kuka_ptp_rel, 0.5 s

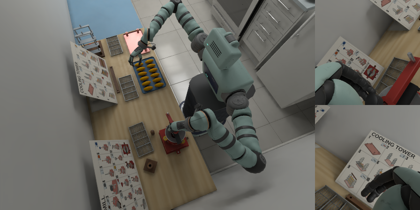R joints 110 104 -91 121 93 -36 61, 548 -271 180, 20 37 -91, 97 9 25, 31, tips 13 18 104, 18 61 105, 4 61 105. L joints 95 92 -40 119 127 -101 74, 477 247 276, 0 -3 -100, -97 24 0, 17, tips 13 -23 104, 17 -53 105, 4 -53 106. Torso joints 148. Base. Camera 605 408 1047, -10 -37 -92, -94 33 -3

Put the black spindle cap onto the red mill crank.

R: GRIP(31.3)
L: PTP_REL {A1 -2.32, A2 0.63, A3 0.07, A4 1.79, A5 -2.29, A6 2.69, A7 -0.45}
L: GRIP(2.1)
L: SET_thumb({thumb_x 0.0, thumb_y -1.0, thumb_z -0.8})
L: SET_index({index_x 0.3, index_y 1.0, index_z 0.5})
